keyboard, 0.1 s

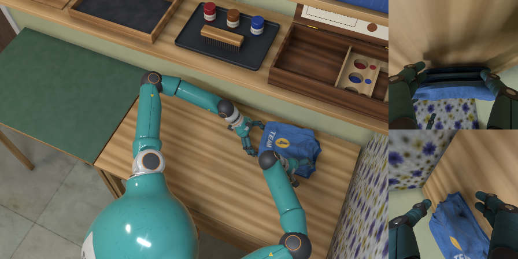R 311 1393 623, 60 79 13, -70 59 -39, 84, tips 0 -51 145, 12 50 147, -12 51 147. L 179 1472 812, 62 75 -24, 43 -7 90, 105, tips 0 62 145, 12 -61 147, -12 -60 147. Base. Camera 1506, -6 86 51, 100 7 0

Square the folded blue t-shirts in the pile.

L> d1 x1 thumb 0 0 1
